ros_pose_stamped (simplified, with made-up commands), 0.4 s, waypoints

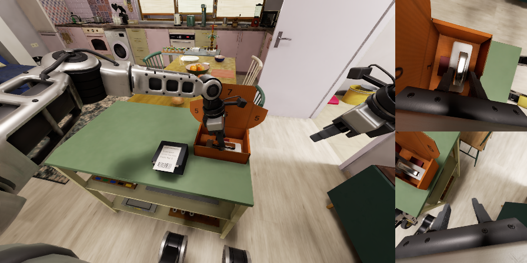R 450 -278 174, 36 16 -92, 62 -78 10, 50. L 476 -10 68, -1 -31 -95, -100 1 0, 37. Base. Camera 121 16 429, 72 14 -68, 19 -98 0
right_pose: {position: {x: 0.4502, y: -0.2784, z: 0.1745}, orientation: {x: -0.922, y: -0.333, z: -0.199, w: 0.017}}
right_gripper: {position: 0.0503}
left_pose: {position: {x: 0.4762, y: -0.0100, z: 0.0678}, orientation: {x: 0.694, y: -0.703, z: 0.107, w: 0.112}}
left_gripper: {position: 0.0372}
base: {forward: 0.0000, left: 0.0000, turn_left: 0.000}

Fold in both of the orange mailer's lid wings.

right_gripper: {position: 0.0512}
left_pose: {position: {x: 0.4715, y: -0.0098, z: 0.0909}, orientation: {x: 0.694, y: -0.703, z: 0.110, w: 0.108}}
base: {forward: -0.0001, left: 0.0001, turn_left: 0.001}
